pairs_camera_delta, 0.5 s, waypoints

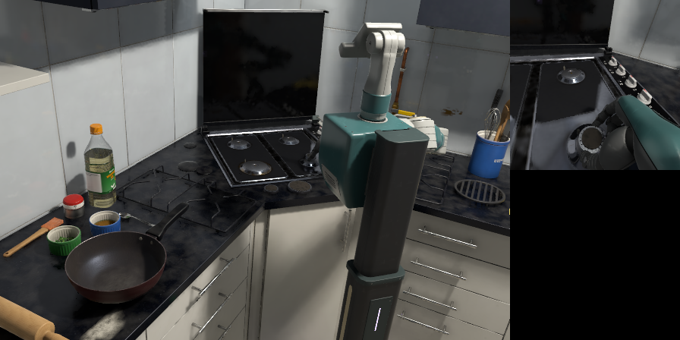R 229 -59 1967, -53 68 51, 29 -42 86, 24, tips 15 19 124, 16 72 125, 6 44 63, -10 43 56, -22 42 51. Base. Camera 1751, 6 -89 -45

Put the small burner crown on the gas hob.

position x=-1 y=+3 z=+4 rotation rx=+0.2 ry=+0.0 rz=+0.0 grip=-15 thumb thumb_x=+1 thumb_y=+14 thumb_z=-2 index index_x=+1 index_y=-13 index_z=-3 middle middle_x=+0 middle_y=+0 middle_z=+0 ring ring_x=+0 ring_y=-1 ring_z=+1 little little_x=+1 little_y=-1 little_z=+1 | base forward=+0 left=+0 turn_left=+0.0
